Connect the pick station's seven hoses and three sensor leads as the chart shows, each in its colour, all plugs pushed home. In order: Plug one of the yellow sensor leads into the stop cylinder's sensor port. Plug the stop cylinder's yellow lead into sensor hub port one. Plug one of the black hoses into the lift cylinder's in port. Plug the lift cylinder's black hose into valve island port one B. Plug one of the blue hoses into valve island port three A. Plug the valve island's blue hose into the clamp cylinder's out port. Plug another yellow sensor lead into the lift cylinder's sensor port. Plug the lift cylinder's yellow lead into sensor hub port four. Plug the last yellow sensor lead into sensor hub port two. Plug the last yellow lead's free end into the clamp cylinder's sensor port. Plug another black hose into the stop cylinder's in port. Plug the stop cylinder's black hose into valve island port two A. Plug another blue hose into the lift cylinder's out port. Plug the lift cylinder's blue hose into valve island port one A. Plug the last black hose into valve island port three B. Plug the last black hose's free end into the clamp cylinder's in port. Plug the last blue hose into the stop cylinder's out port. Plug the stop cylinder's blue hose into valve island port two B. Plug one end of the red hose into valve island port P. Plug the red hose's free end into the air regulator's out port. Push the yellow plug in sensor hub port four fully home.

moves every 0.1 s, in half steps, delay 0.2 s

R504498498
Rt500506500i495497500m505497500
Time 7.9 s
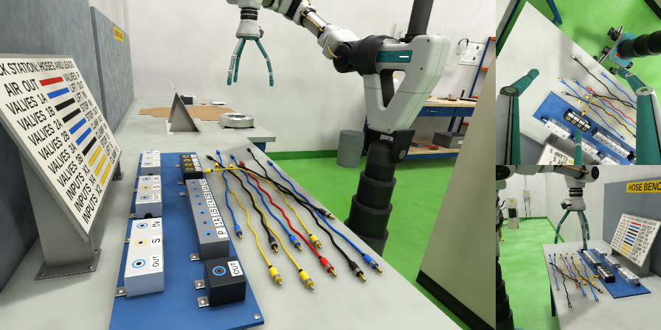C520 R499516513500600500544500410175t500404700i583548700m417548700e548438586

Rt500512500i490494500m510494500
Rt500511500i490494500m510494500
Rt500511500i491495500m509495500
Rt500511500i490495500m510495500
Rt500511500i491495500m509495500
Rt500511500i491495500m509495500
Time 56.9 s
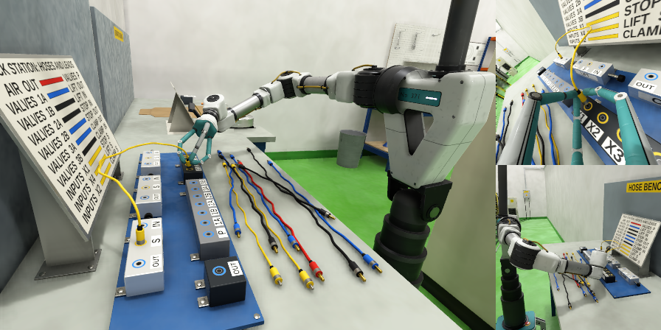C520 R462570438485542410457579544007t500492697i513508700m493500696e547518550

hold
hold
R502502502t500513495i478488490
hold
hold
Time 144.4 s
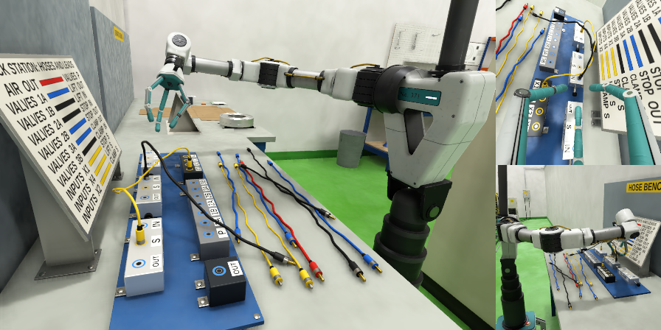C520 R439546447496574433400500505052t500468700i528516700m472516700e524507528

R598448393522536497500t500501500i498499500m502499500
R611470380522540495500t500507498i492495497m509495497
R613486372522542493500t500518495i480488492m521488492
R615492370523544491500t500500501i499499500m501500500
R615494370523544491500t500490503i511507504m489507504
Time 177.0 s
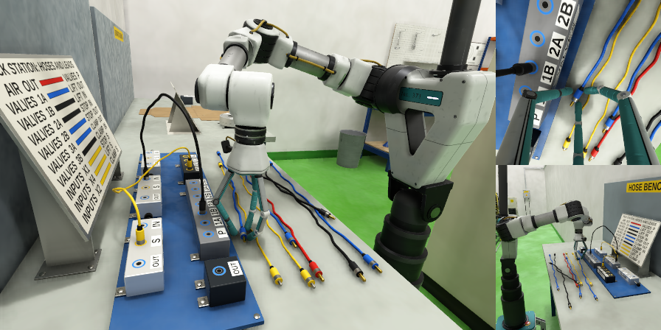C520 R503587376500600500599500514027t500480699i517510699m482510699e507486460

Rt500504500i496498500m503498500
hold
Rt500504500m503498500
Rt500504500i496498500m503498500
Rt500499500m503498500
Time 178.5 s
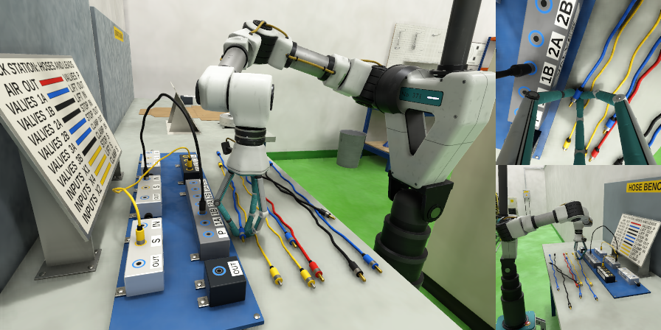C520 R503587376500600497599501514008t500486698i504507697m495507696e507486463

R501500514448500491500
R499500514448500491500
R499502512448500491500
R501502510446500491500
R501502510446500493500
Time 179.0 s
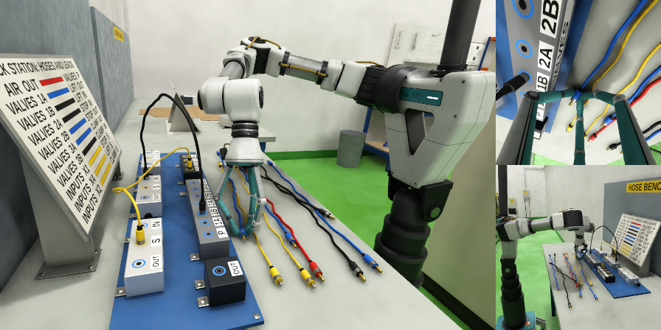C520 R503587377505593463599500514008t500486699i504507697m495507696e507495489

R500498508456500494500
R500490506472500496500
R502474500492500500500
R504454494512500503500i490488495
R505440490526500505500
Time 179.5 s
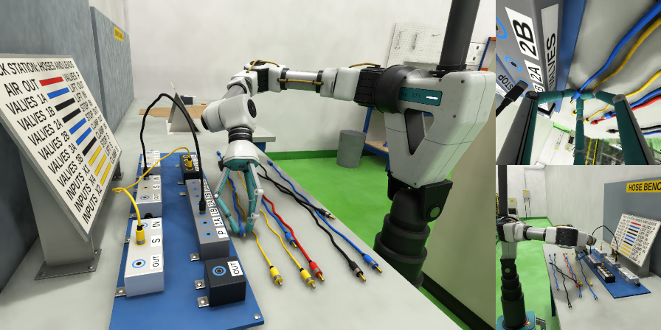C520 R503586377509576436599500514007t500486699i504507696m495507696e512511509

R505436488534500506500e483410437
R503448490530500506500
R502466494520500503500
hold
hold
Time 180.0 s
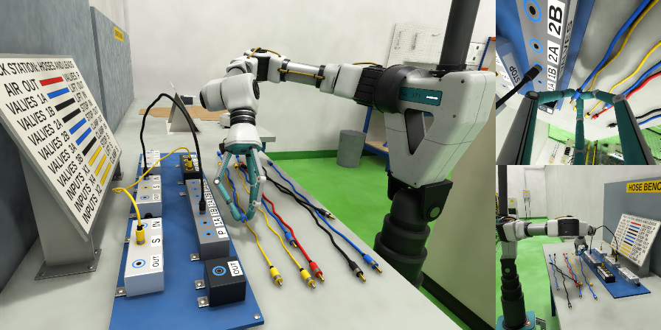C520 R503576377507584447599501515007t500486699i504507697m495507696e510499502

R502496500502500500500
hold
hold
R506470504506498500500t500519493i486486492m514488493
R510438509510494503500t500525490i479481487m521483488
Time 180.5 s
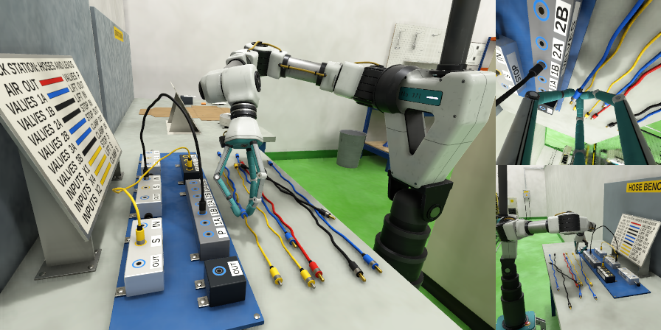C520 R503575377507587451599500515007t500486699i504507697m495507696e509496499

R515392513516488505500t500526489i478481486m522483487
R521364519524484505500t500527489i477480486m523482487
R521348523534478508500m524482487e518400463
R519352527542470510500e519396441
R513384527551462517500e518400417
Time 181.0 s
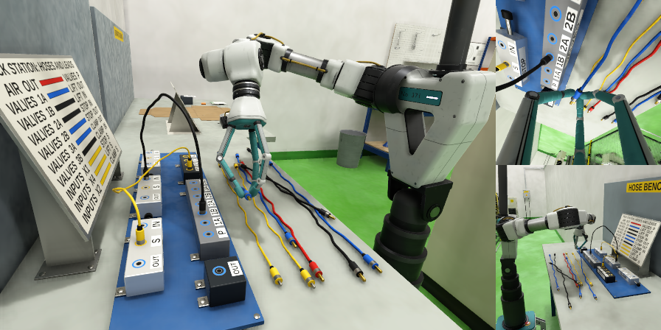C520 R505562380508590458598501519006t500486698i504507696m496507696e511488498

R505420526559456521500e520408397
R501450526563454529500
R497466526564452534500
R493474526562452539500
R487482525560452543500
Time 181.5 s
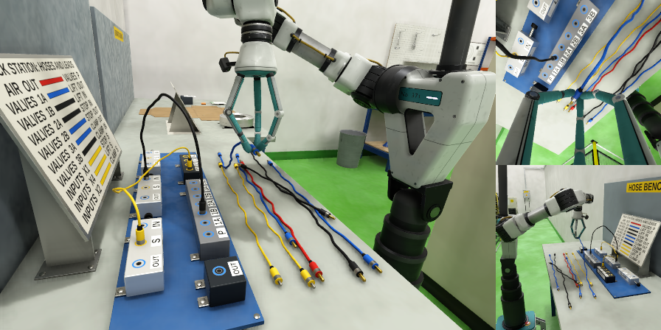C520 R506542387505599487591501541006t500486698i504507696m496507696e514468482

R475490525556452547500
R465498524553452551500
R457502524549452553500
R453510525545452555500
R440532529537454554500
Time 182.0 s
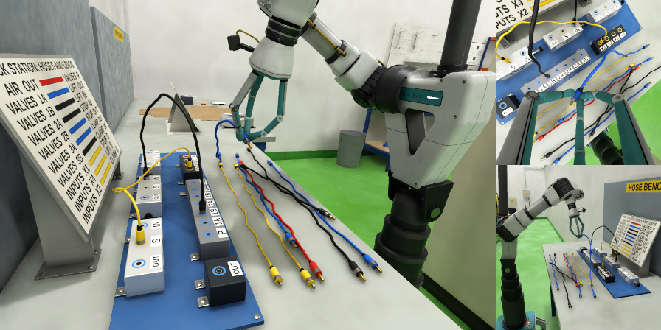C520 R500538395471592528570501571006t500486698i504507696m496507696e521456463

R430560534531458552500e510496464
R418592538524466543500e492518470
R414612537516474533500
R426614532511482523500
R441606525507486516500
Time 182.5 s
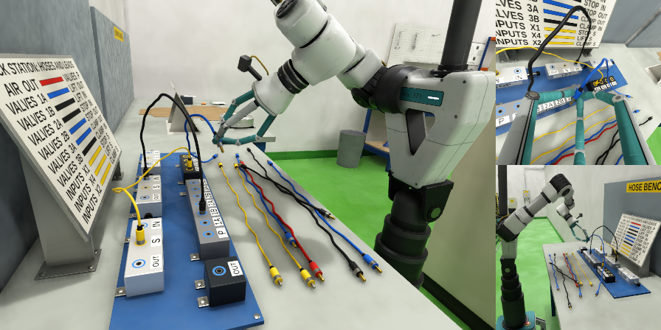C520 R485544402433566535546500589006t500486698i504507696m496507696e525453454

R463586516
R479564509502494508500
R492540504
hold
hold
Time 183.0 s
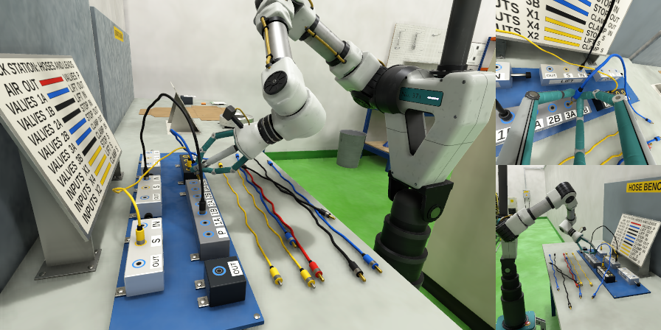C520 R472564407423555531537500593006t500486698i504507696m496507696e519463449

hold
hold
R500504498
R498510500500500502500
R498514500
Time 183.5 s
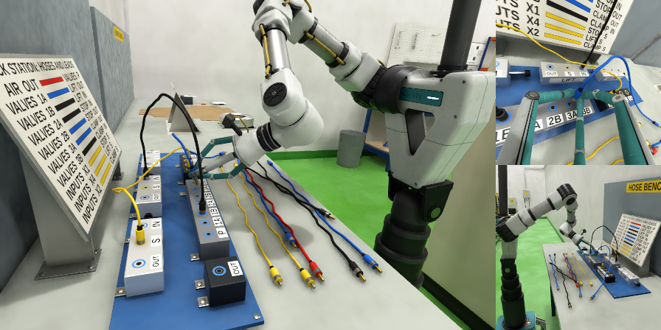C520 R472567408422555531536500593006t500486698i504507696m496507696e518464448

R498514500500500504500
hold
R500504500
hold
hold
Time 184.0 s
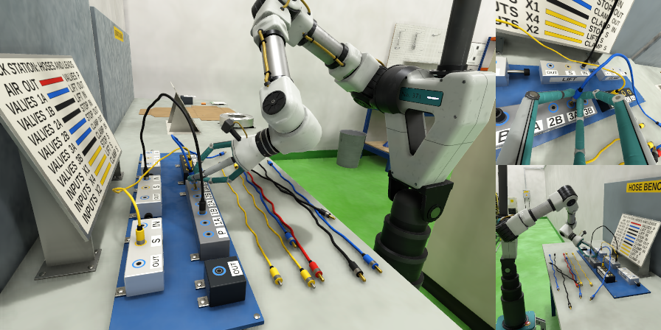C520 R471569408421553530537501593006t500486698i504507696m496507696e517466447

hold
R502498500
R502500502502498502500
R500502502
R500504502
hold
R502502500
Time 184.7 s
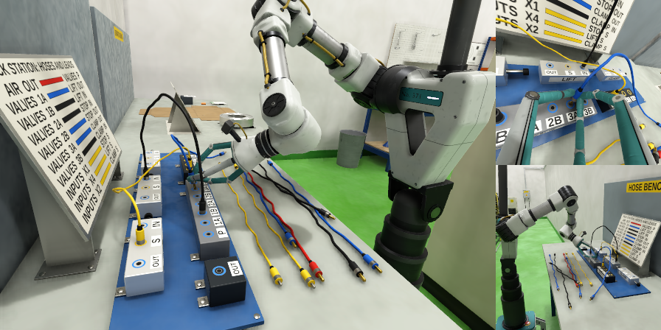C520 R470570408421553530536501593006t500486698i504507696m496507696e517467447

R502502498
R504504498
R504504498
R504504498
hold
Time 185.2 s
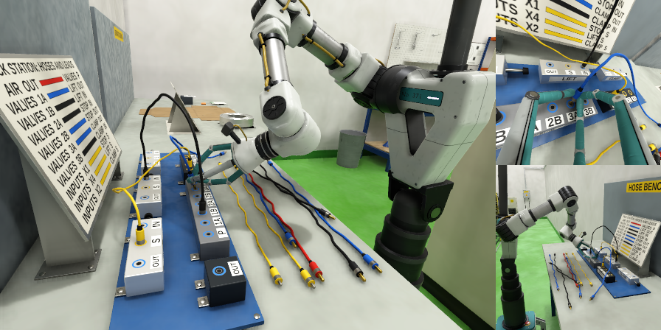C520 R470571408420552530536501593006t500486698i504507696m496506696e517467446

hold
hold
R510502499
R514502497t500524491i480482489m519484490
R518502495t500522492i482484490m516486491
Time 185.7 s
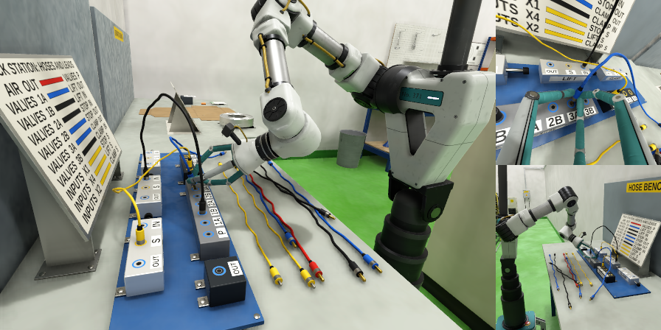C520 R470571408420552530536501593006t500486698i505507697m497506696e517468446

R518502495t500521493i484485491m514487492
R514504495t500520493i485486492m513488493
R510504497t500519493i486486492m512488493
R508504498t500519494i487487493m512489494
Rt500518494m511489494
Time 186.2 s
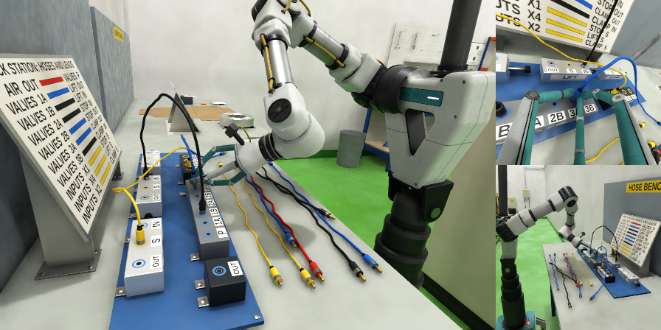C520 R472571407420552530536501593007t500486699i505507697m497506696e517468445

hold
Ri488488494
hold
Rm510489494
R506504498500500496500t500526490i477482487m521483488
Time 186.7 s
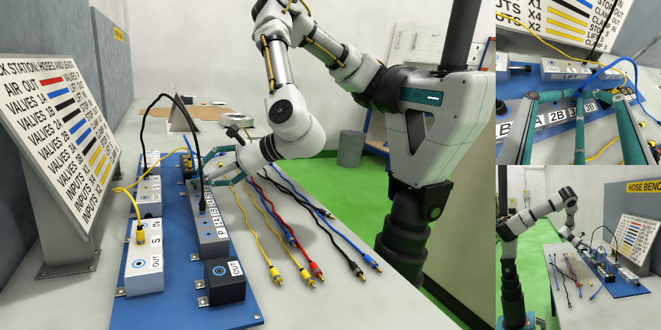C520 R472571407420552530536501593007t500486699i505507697m497507696e517468445

R506504498498500492500t500533485i469477480m529479481
R506506498497500490500t500534485i468477480m530478481
R506506498497500488500
R506508500495500486500i468476480
R506506498497500486500
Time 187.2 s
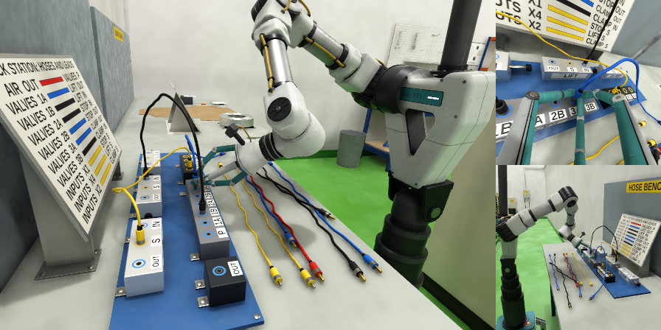C520 R473571407421554530536501593006t500487698i505507697m497507696e517468446

R506504498497500488500
hold
hold
Ri467477479
hold
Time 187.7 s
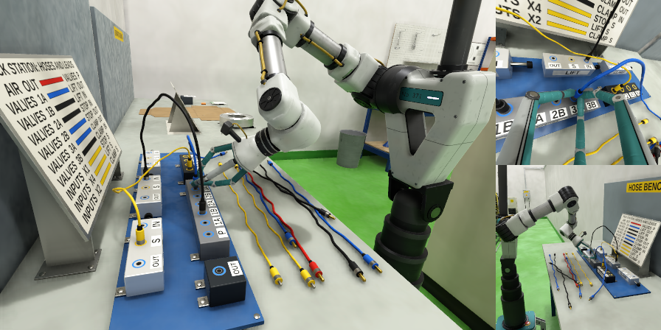C520 R473572407425560528536501593006t500487698i505507697m498507696e516468450

hold
R506502500t500517494i482488491m515488492
R506496500498500496500t500499500i500500501m500500501e502494508
R502484500495500482500i501500500m499500500
R494472500490500465500t500499500i501500500m499501500
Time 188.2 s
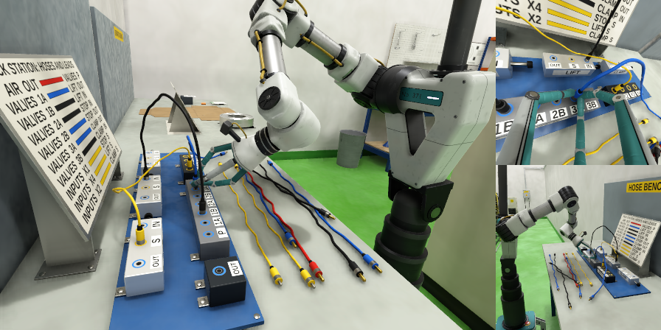C520 R473572407426561528536501593007t500486698i505507697m498507696e516468450

R484458499481500447500t500499500i500500499
R480456501476500431500
R478464503470500422500
R478474503468500420500i503500500m496501500
R480484503470500426500i505500501m493501501
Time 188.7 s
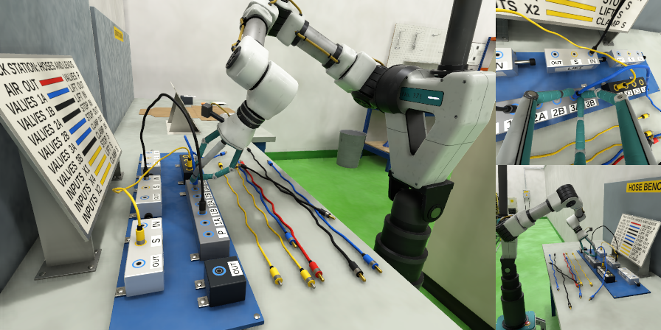C520 R473568407448582522537499593012t500484698i508509698m496508697e515466467

R482490503473498434500t500500501i505500502m492500502
R488494503479498447500t500499501i504500501m494500502
R490498501482500457500i503500501
R496498500489500473500m498500501
hold
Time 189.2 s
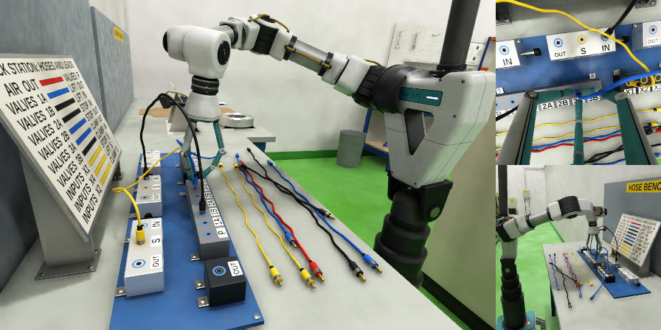C520 R471567407491600504536499593019t500483699i513509699m487509699e511478485

hold
hold
hold
R504500500
R504500500498500500500t500502500i498498500m502498500
Rt500504500i496497500m504497500
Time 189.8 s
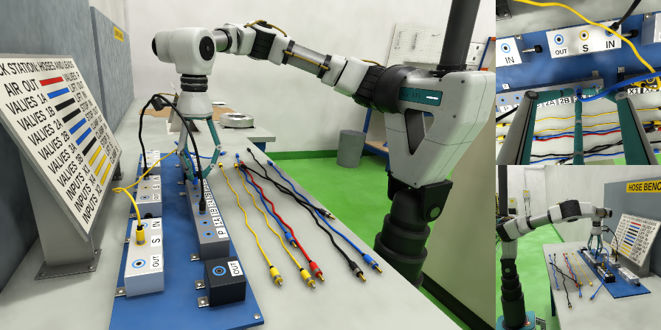C520 R471567407500600500536500593021t500483699i515509699m485509700e509482486

Rt500505500i496497500m504497500
Rt500504500i496498500m505498500
Rt500504500i495498500m505498500
Rt500499500i499500500m505498500
Rt500507497i490494496m509495496
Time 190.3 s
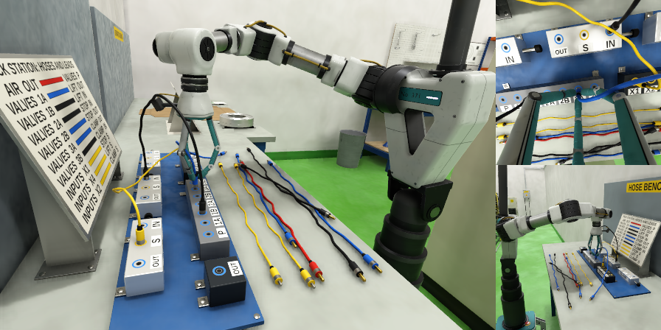C520 R472568407500600500536500593010t500488700i511506700m491505700e509483487

Rt500508497i489493495m510494495
Ri489494496m509495496
hold
hold
R502506498
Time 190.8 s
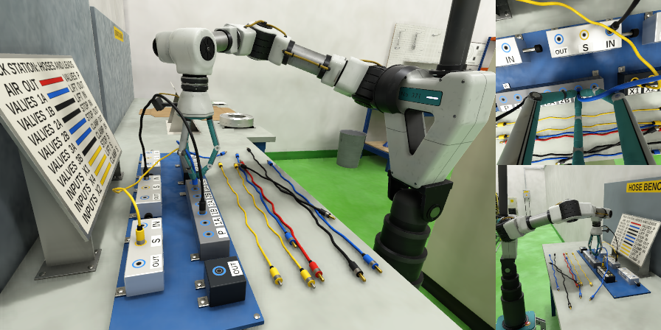C520 R472567407500600500536500593005t500490698i509505699m494503698e509483487

R502510498
hold
hold
R506510498
R508510498
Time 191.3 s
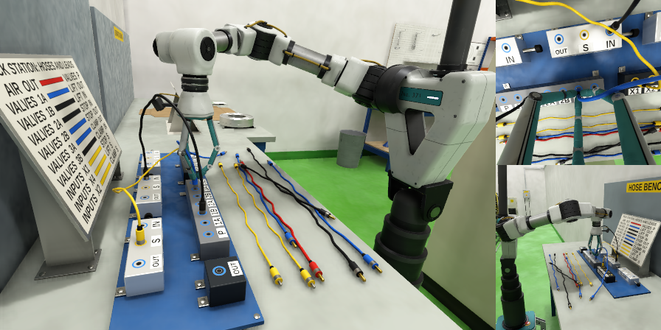C520 R472568407500600499536501593005t500491698i509505699m494503698e509483487

hold
hold
R504510498
hold
hold
hold
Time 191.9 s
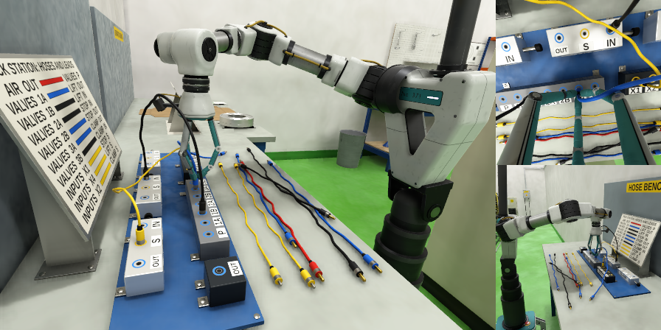C520 R472568407500600499536501593004t500490698i509505699m494503698e509483487

hold
R504512498
R504516498
R504518498
R504520498
R504524498
R504526500
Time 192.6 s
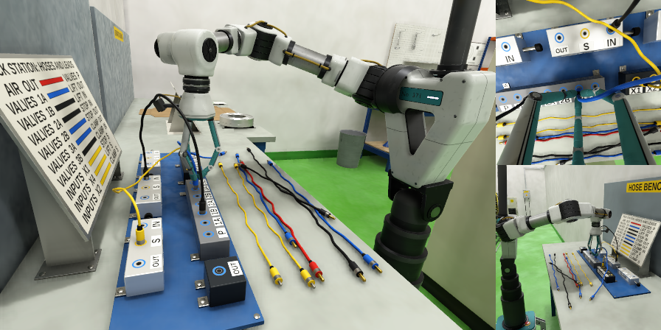C520 R472568406499600499536501593004t500491698i509506699m494503698e509483487

R504528500
R504528500
R504522498
hold
R504522498502500498500
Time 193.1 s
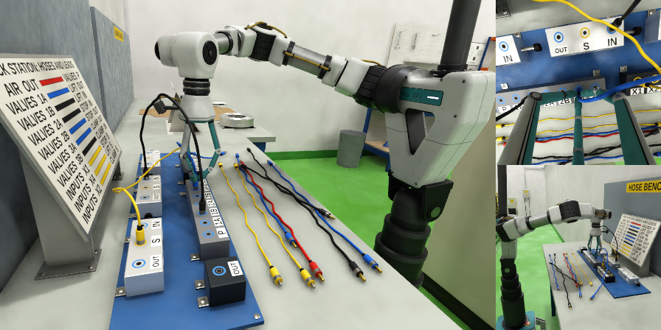C520 R472569407499600499536501593004t500491698i509506698m495503698e509484487

hold
hold
hold
R504512498t500504499i492495498m505497498
R504502498502500502500t500497500i499499500m498501500
R510498497509500521500t500489501i508504501m489506501e508472494
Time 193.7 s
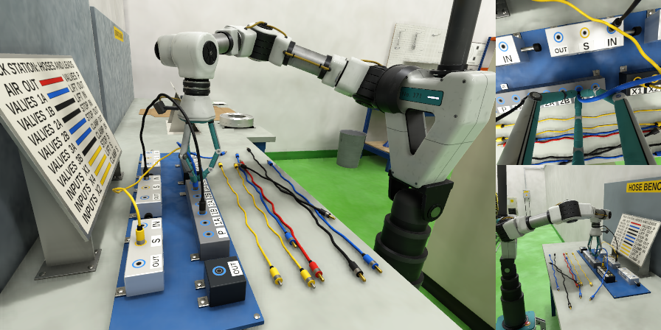C520 R472569407499600500536501593004t500491698i509506698m495503698e509484487

R518496493518500545500t500486501i511506501m486508501e519438481
R531492490528500574500t500489501i512506501m488508501
R537490486537500596500t500496501i506503501m495504501
R539494486542500608500i501500500
R537498484540498610500t500501500
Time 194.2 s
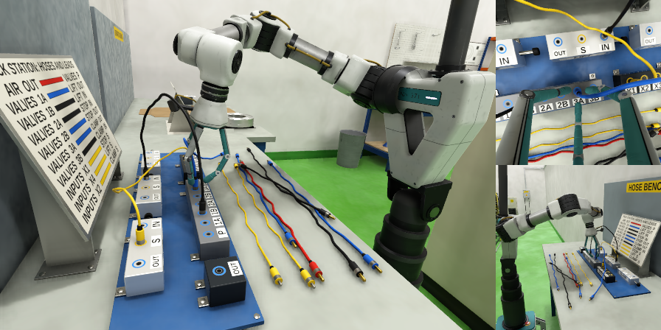C520 R473569407474596511537500593034t500476699i520512699m480512699e511476483

R539484482530498582500m500499500
R545468480515498549500t500498500i502501500m498501500
R555452479t500492500i507504500m493504500
R567442478t500489500i509505500m491505500
R582430470498500494500
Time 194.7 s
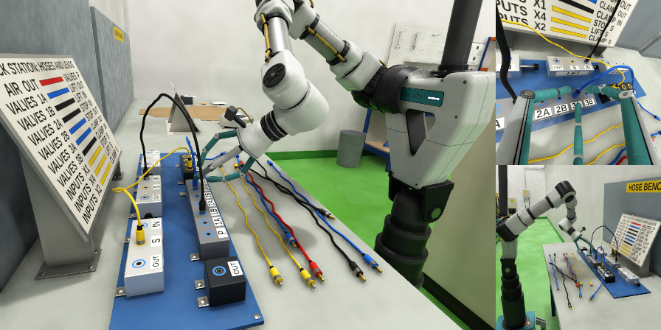C520 R478564404427563528536500593037t500475700i522513699m478513700e519461452

R592418465495500484500t500497500
R598404463490502467500
R594400471484500457500t500503500i497499500m503498500e514464575
R562422503486492459500t500509500i492496500m508495500
R525454547490480469500t500512500i490494500m511494500
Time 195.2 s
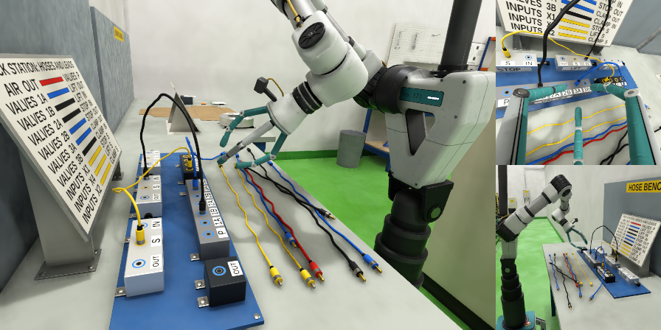C520 R494550398433570526536500593055t500466700i530517700m470517700e525453451

R495482598493464476500t500512500i490494500m510494500
R477496635495454476500t500510497i488493496m512493496e495546742
R471500659497446476500t500502500i499499500m502499500e515574773
R469502667497444474500t500504499i496497499m505497499e541602779
R469502665499442474500t500515495i483490493m518490493e564624762
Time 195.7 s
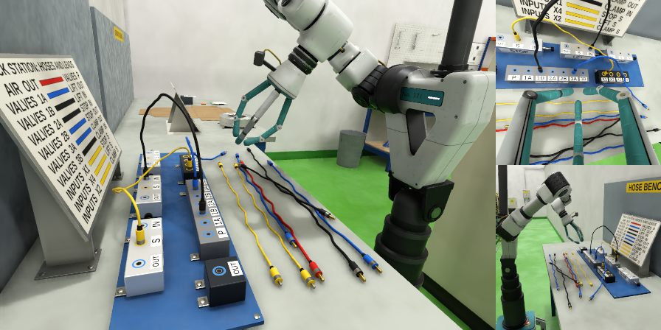C520 R498543411446584510518500598019t500483698i513508697m487507698e525452482

R467504662503444474500t500502499i497499499m503498499e580638733
R465504660505442476500t500493503i508505504m491505504e592642695
R465504660507442476500e592638655
R465504658509442476500i505503502m494504502e590622623
R465502658511442477500t500499500
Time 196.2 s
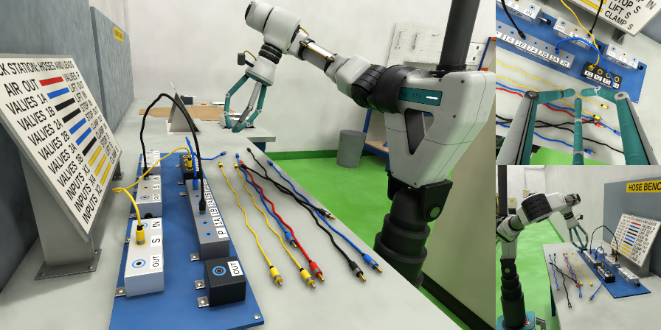C520 R492544444462592491478500598018t500484699i514508699m487507699e537475533

R466504656513442479500
R466508656515442479500
R466524650515444481500
R468542645517446481500
R471566635517448485500
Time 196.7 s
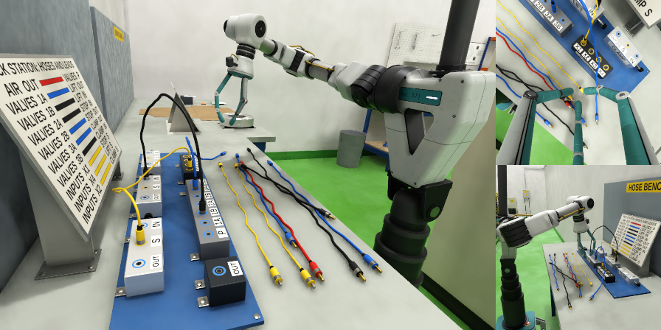C520 R487546475482597487442500581024t500482699i516509700m484509700e552496551

R473582625519452487500
R476596619519454489500
R478600613519456489500
R483600593514464493500
R488592569512474495500
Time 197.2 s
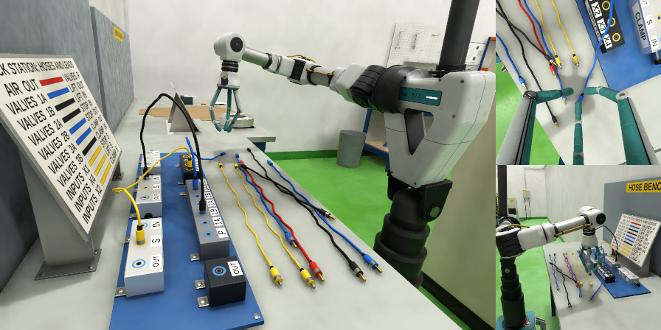C520 R482561502496600494418500557024t500482699i516509700m484509700e557504555

R494576540508484498500
R499560520
R500536508
R502518502
hold
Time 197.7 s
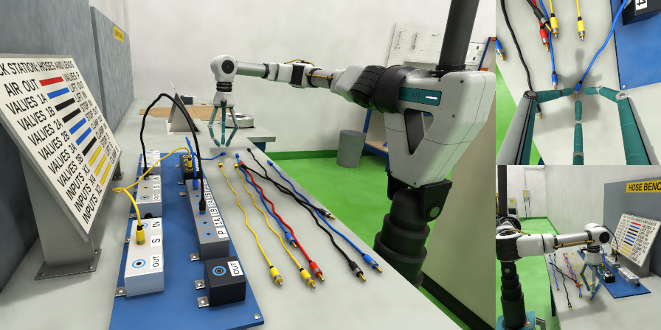C520 R480578515500600500410500544024t500482699i516509700m484509700e558508556

hold
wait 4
R504494498
hold
hold
R502496498
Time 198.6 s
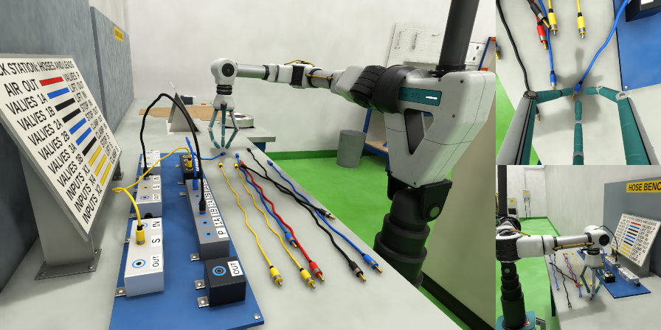C520 R479580515500600500410500544024t500482699i516509700m484509700e559508556

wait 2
R502506494500498500500t500498500i501501500m499501500
R504514492500496500500
R504524492
R504528492500496500500
R502528494
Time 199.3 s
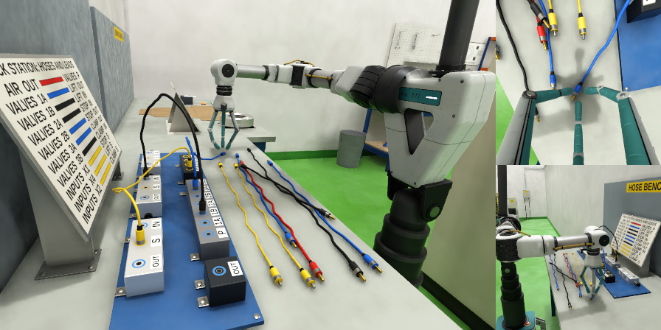C520 R480581514500600500409500542027t500480699i517510700m483510700e559508556

R502524496
R502518498
R504514500
R504508500
hold
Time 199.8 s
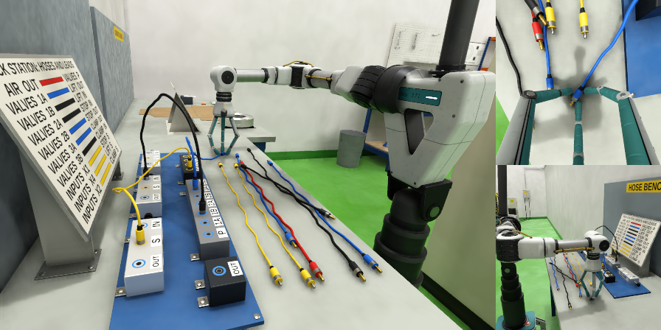C520 R480586514500600500409500541027t500480699i517510700m483510700e558509556

hold
Rt500502500i498498500m502498500
R502500498t500505500i496497500m504497500
hold
Rt500505500i496498500m504498500
Rt500499500i499500500m505498500
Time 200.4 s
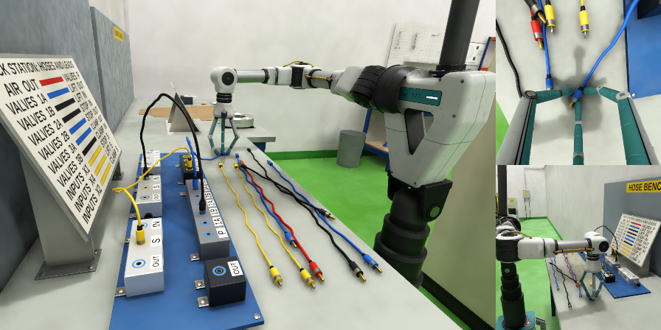C520 R480587514500600500409500541025t500481699i516509699m483510700e558509556

Rt500503499i496497499m504497499
Rt500510496i488492495m511493495
Rt500517494i481488492m516490493
R502498498502500498500t500518494i482487492m515490493
R500496496514500495500t500515495i488488494m506492497
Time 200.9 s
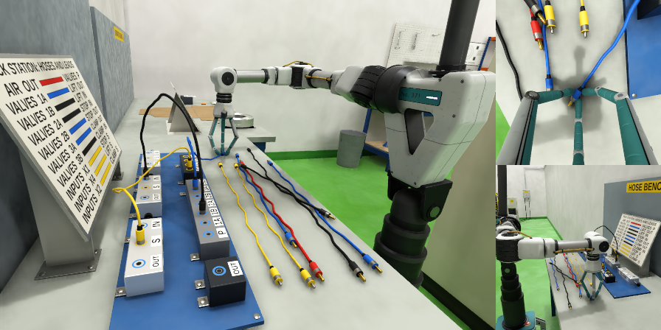C520 R480587514500600500409500541015t500485699i512508699m490507699e558509556

R499496490531500488500t500514496i495489497m503490498
R497496486543500482500t500514495i496488496m503489497
R497496484547500481500t500515495i496487497m504488497
R497498486549500481500
R497498486549500481500t500516494i496486496m504488496
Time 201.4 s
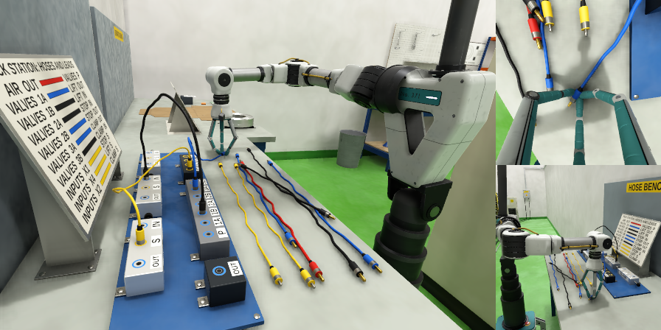C520 R480587513506599512409500541008t500485699i505506697m494506697e551505552

R497498486549500479500t500517494
R497500486549500479500i496486496m504488496
R499500486549500479500t500518494
R499500488545498480500i497486497m503488497
R500492492533498486500
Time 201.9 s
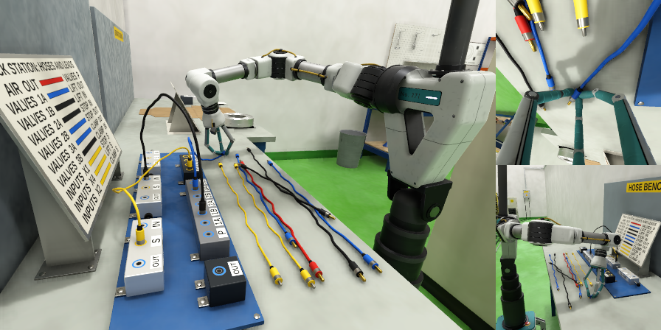C520 R479586513520588544409500541007t500484699i505505697m494505697e532498536

R500482494t500519493i498485496m502488497
R504462500498500502500
R506446504481500509500i499486497m501488497
R506438506471500514500
R508440506467500514500
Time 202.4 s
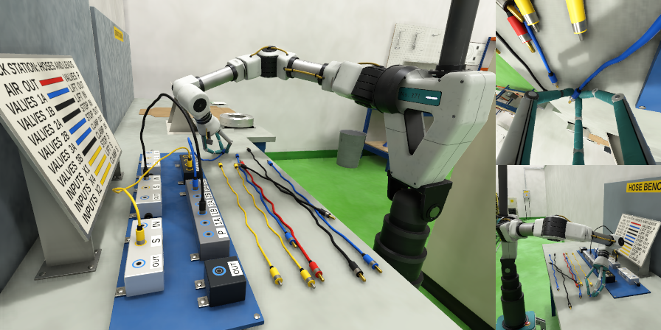C520 R479584513527575560409501541007t500483699i505505697m494504697e522497525

R506456504475500511500
R504474502
hold
hold
hold
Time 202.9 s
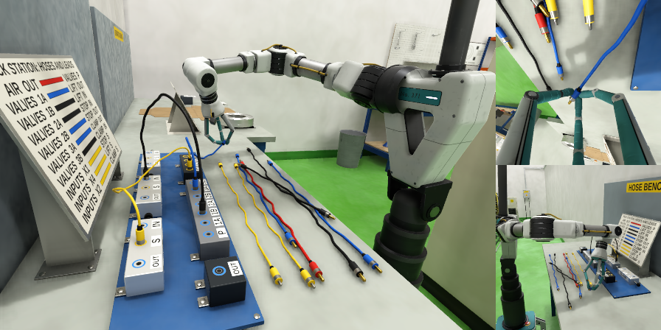C520 R479575513520587546409500541007t500483699i505505697m494504697e532495536

R497468490496500502500t500528489i495483495m504485496e502486498
R489438481490500505500t500534485i487479491m512481492
R480398469481498509500t500533486i487478490m513480491
R474370463475498511500t500530487
R470352458471498512500i488477490m511480491
